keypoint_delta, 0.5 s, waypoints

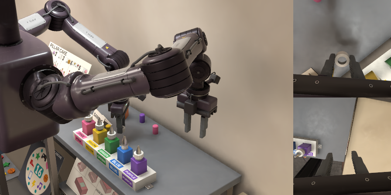R 144 673 1082, 0 100 0, 79 0 -61, 42. L -104 868 1418, 0 100 0, -19 0 -98, 31. Base. Camera 920, 0 46 89, 100 0 0

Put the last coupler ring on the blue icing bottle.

R500500500 L504435472524500507474500492 B500500500
